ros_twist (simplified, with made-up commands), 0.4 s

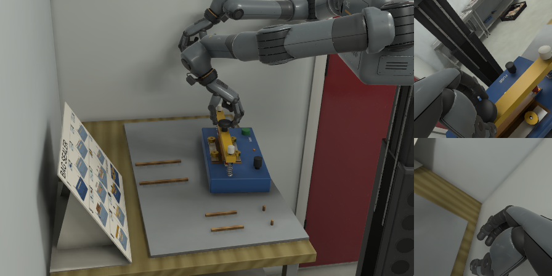R 559 -402 282, 0 0 -100, 100 -1 0, 34, tips 16 22 124, 26 72 125, 6 72 125, -13 40 67. L 465 -76 166, 1 1 -100, 99 -17 1, 39, tips 17 -19 124, 26 -75 125, 6 -74 124, -14 -43 56. Base. Camera 591 1430 840, -4 -90 -44, -100 3 3

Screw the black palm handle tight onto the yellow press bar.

right_twist: {linear: {x: 0.000, y: 0.000, z: 0.000}, angular: {x: 0.00, y: 0.00, z: 0.00}}
right_gripper: {position: 0.034}
right_thumb: {thumb_x: 0.000, thumb_y: 0.000, thumb_z: 0.000}
right_index: {index_x: 0.000, index_y: 0.000, index_z: 0.000}
right_middle: {middle_x: 0.000, middle_y: 0.000, middle_z: 0.000}
right_ring: {ring_x: 0.000, ring_y: 0.000, ring_z: 0.000}
left_twist: {linear: {x: -0.001, y: 0.001, z: 0.000}, angular: {x: -0.01, y: -0.01, z: 2.07}}
left_gripper: {position: 0.044}
left_thumb: {thumb_x: -0.002, thumb_y: 0.005, thumb_z: 0.000}
left_index: {index_x: 0.000, index_y: 0.000, index_z: 0.000}
left_middle: {middle_x: 0.000, middle_y: -0.002, middle_z: 0.000}
left_ring: {ring_x: 0.000, ring_y: 0.000, ring_z: 0.000}
cmd_vel: {linear: {x: 0.000, y: 0.000}, angular: {z: 0.002}}
